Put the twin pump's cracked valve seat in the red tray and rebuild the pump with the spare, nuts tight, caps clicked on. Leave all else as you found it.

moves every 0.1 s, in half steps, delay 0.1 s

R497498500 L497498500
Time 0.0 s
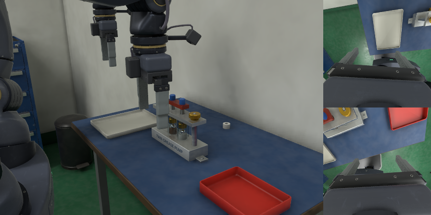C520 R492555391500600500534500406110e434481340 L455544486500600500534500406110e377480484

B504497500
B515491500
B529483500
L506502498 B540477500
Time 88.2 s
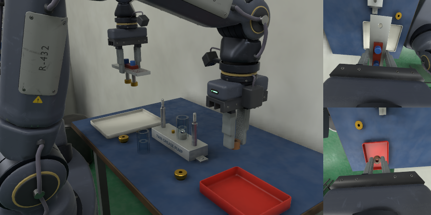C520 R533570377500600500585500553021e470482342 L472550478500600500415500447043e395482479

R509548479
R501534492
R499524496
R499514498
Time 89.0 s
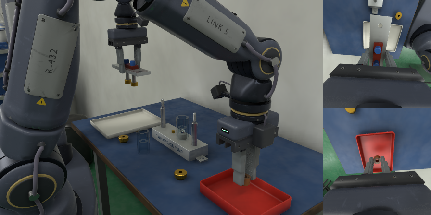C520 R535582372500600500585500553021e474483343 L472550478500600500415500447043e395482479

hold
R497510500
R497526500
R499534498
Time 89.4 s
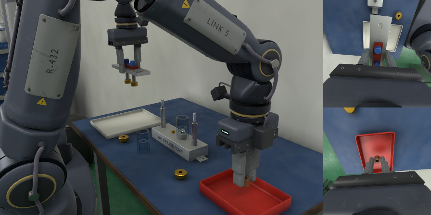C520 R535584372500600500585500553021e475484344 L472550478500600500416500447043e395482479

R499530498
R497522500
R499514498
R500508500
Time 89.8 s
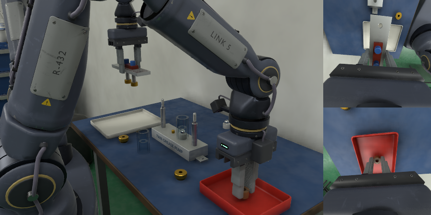C520 R535590372500600500585500553021e478485345 L472550478500600500416500447043e395482479

hold
hold
R497498500
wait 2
R499498498500500500517
hold
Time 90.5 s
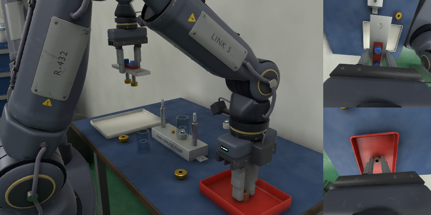C520 R535590372500600500585500553021e478485345 L472550478500600500415500447043e395482479

hold
hold
R497496500
R497482500
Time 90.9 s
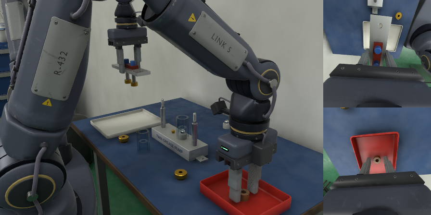C520 R535590372500600500585500553038e478485345 L472550478500600500416500447043e395482479

R498464504
R502456523
R505458545
R509470575
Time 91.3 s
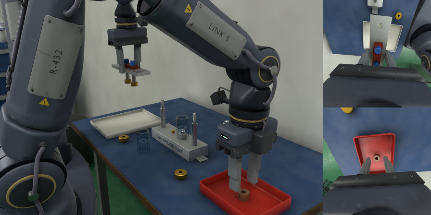C520 R535583375500600500585500553038e476484345 L472550478500600500416500447043e395482479

R512478599
R512484609
R512488609
R512492612
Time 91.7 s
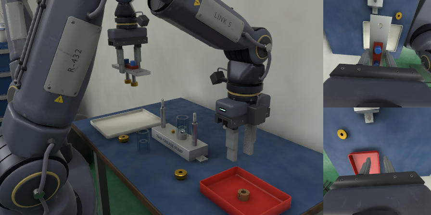C520 R538578397500600500585500553038e482486357 L473550478500600500416500447043e395482479

R512494612
R512496612
R512498609e523532580
R512500609
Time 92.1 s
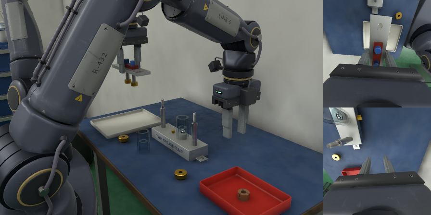C520 R541577421500600500585500553038e488492373 L472550478500600500415500447043e394482479

R513502611
R514506608
R514510608
R512512595
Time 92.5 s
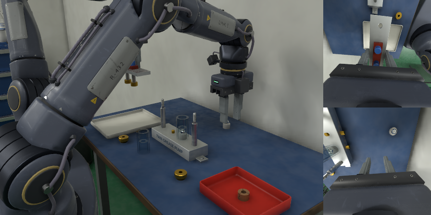C520 R544579446500600499585501553038e493504391 L472550478500600500415500447043e394482479

R508514580
R506514553
R504514529
R503512510
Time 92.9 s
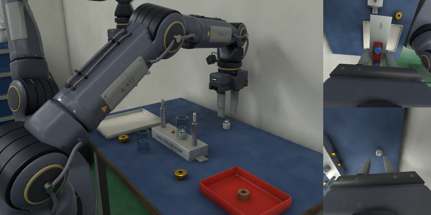C520 R546582461500600499585500553038e495515402 L472550478500600500415500447043e394482479

R500508503
R499504498
hold
hold
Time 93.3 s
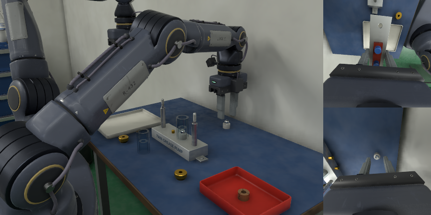C520 R546584462500600500585500553038e495516402 L472550478500600500416500447043e394482479

hold
R499514496
R499530496
R498530497
R499524498
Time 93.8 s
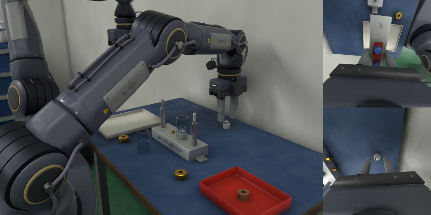C520 R546588462500600500585500553038e496517402 L472550478500600500416500447043e394482479

R499514498
R499510498
hold
hold
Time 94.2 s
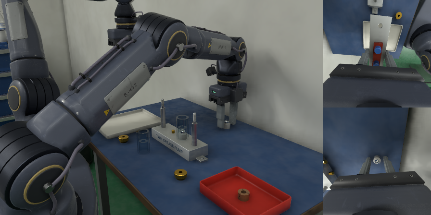C520 R546591462500600500585500553038e496518403 L472550478500600500415500447043e394482479

hold
R499498496500500500478
hold
R499498498
hold
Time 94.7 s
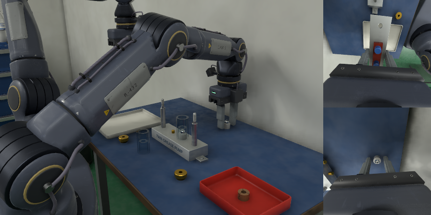C520 R546591462500600500585500553038e496518403 L472550478500600500415500447043e394482479

hold
hold
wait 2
R498488497
R497468495
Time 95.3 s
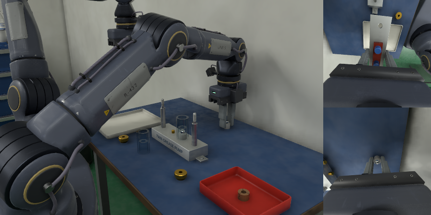C520 R546591462500600500585500553021e496517403 L472550478500600500415500447043e394482479

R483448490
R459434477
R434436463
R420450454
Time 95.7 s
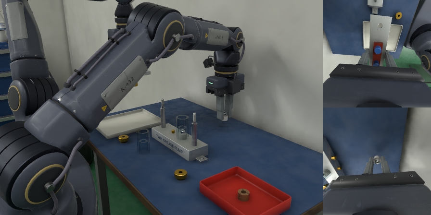C520 R540580459500600500585500553021e491506396 L472550478500600500415500447043e394482479

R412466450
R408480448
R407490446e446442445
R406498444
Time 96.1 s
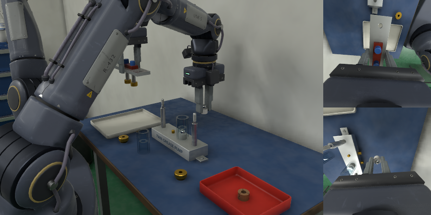C520 R521574448500600500585500553021e479490383 L472550478500600500415500447043e394482479

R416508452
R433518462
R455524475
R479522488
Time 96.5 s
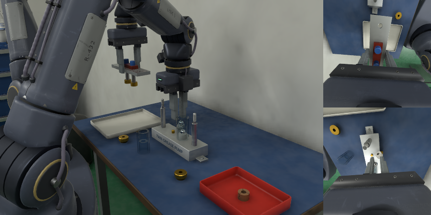C520 R505577439500600500585500553016e473484375 L472550478500600500415500447043e395482479

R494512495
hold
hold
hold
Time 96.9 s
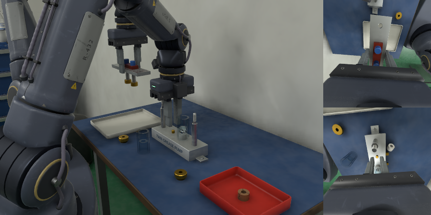C520 R504579438500600500585500553016e473485376 L472550478500600500416500447043e395482479

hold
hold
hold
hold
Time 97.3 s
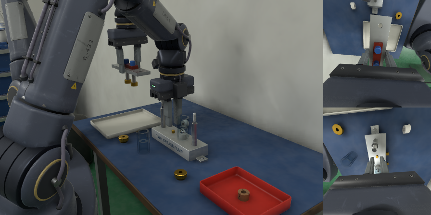C520 R504579438500600500585500553016e473485376 L472550478500600500415500447043e395482479

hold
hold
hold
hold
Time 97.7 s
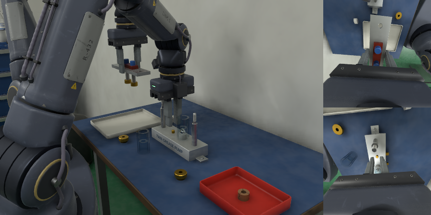C520 R504579438500600500585500553016e473485376 L472550478500600500415500447043e395482479

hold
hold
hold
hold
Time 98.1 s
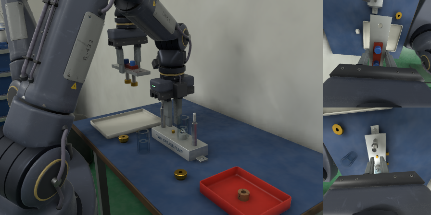C520 R504579438500600500585500553016e473485376 L472550478500600500415500447043e395482479

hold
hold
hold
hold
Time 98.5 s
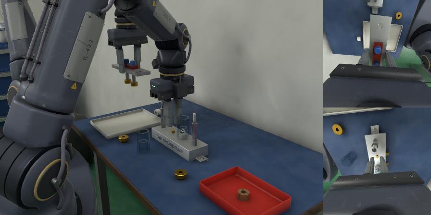C520 R504579438500600500585500553016e473485376 L472550478500600500416500447043e395482479

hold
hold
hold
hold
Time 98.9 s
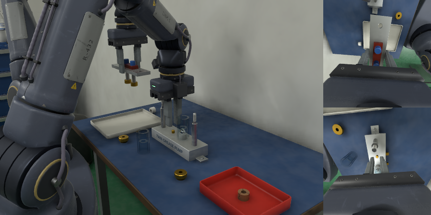C520 R504579438500600500585500553016e473485376 L472550478500600500415500447043e395482479

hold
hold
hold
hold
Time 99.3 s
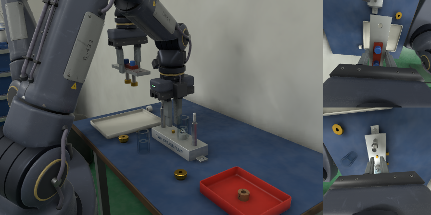C520 R504579438500600500585500553016e473485376 L472550478500600500415500447043e395482479

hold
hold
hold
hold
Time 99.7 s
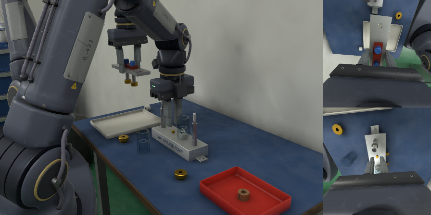C520 R504579438500600500585500553016e473485376 L472550478500600500415500447043e395482479

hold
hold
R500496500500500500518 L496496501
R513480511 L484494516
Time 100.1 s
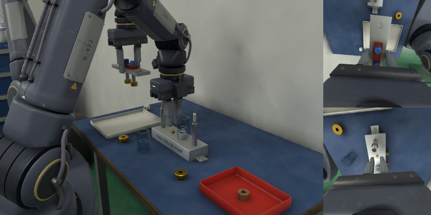C520 R504579438500600500585500553016e473485376 L472550478500600500415500447043e394482479

R523462525502506499500 L470490537
R523450550500522500500 L456488559
R516446574500540500500 L443486575
R502458592503560500500 L439488583
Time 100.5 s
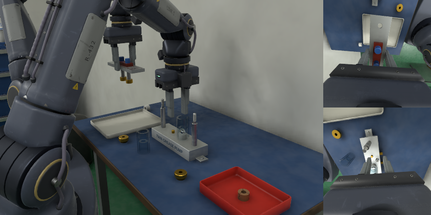C520 R508571447500600500590500543034e474487383 L465548488500600500415500447043e385486484

R488472597506572501500 L438490581
R473482600512580499500 L436490583e452530519
R465490602520582498500 L436492583e456528517
R459498601528582495500 L436494583e462524512
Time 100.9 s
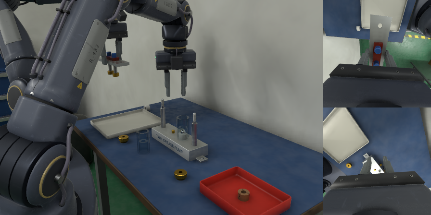C520 R505565468501600506600499491034e469492397 L452547507501600499415500447043e374492488

R458506596530578491500 L438494581
R452512591531572485500 L438494581
R450518585529564479500 L440496577
R448528582528554477500 L449496566
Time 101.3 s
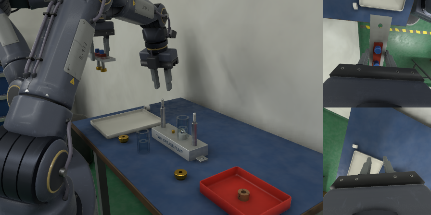C520 R495567489518596522579500439034e453494407 L438547525500600499415500447043e368496489

R451538572522540479500 L465496547e493510507
R456546556514522485500 L482494523
R461552542509508491500
R476544522
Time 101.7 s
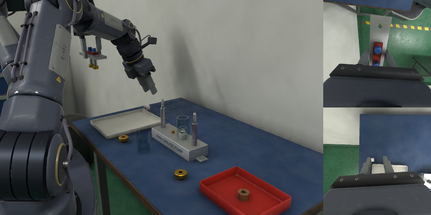C520 R485576504536589528562500421034e439502417 L431547534500600500416500446043e367498490

R487532509502500499500
R494520502
R499514498
hold
